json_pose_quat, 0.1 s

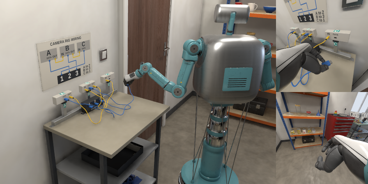R 430 -369 213, 55 15 -82, 26 -97 0, 10, tips 18 30 107, 17 65 108, 7 44 74. L 253 641 138, 51 12 -85, 24 -97 1, 5, tips 17 -32 124, 16 -59 126, 6 -45 62. Base. Camera -1566 788 860, 91 -11 -39, -12 -99 2
{"right": {"position": [0.430, -0.369, 0.213], "rotation": [0.041, -0.946, -0.125, -0.296], "gripper": 0.010, "thumb": [0.018, 0.030, 0.107], "index": [0.017, 0.065, 0.108], "middle": [0.007, 0.044, 0.074]}, "left": {"position": [0.253, 0.641, 0.138], "rotation": [0.028, -0.956, -0.116, -0.268], "gripper": 0.005, "thumb": [0.017, -0.032, 0.124], "index": [0.016, -0.059, 0.126], "middle": [0.006, -0.045, 0.062]}, "base": [0.000, 0.000, 0.000]}

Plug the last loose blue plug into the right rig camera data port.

{"right": {"thumb": [0.017, 0.029, 0.106], "index": [0.017, 0.064, 0.108], "middle": [0.007, 0.044, 0.073]}, "left": {"position": [0.265, 0.660, 0.154], "rotation": [0.052, -0.943, -0.199, -0.261], "gripper": 0.000, "thumb": [0.018, -0.051, 0.118], "index": [0.019, -0.041, 0.118], "middle": [0.006, -0.045, 0.063]}}
